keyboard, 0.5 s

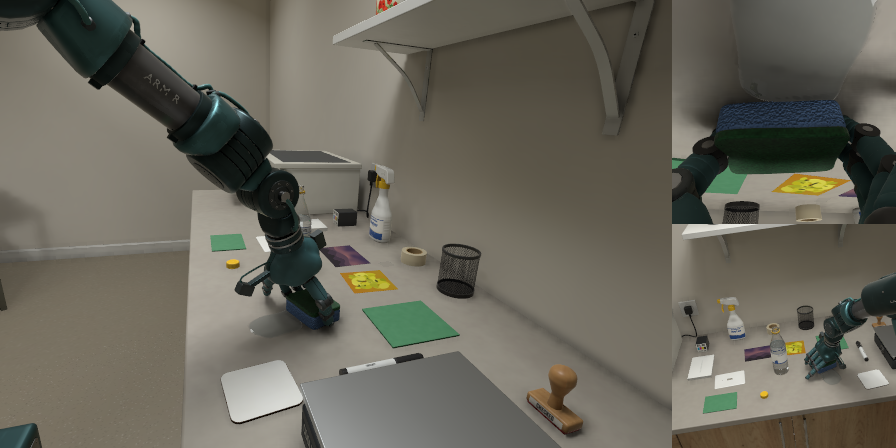R -29 346 607, 28 92 27, -65 -2 76, 79, tips 0 -51 144, 35 99 132, 12 47 146, -12 47 147, -35 63 147. Camera 368, 2 29 96, 100 -6 0

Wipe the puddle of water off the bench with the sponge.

> a38 s28 q1 j2 x15
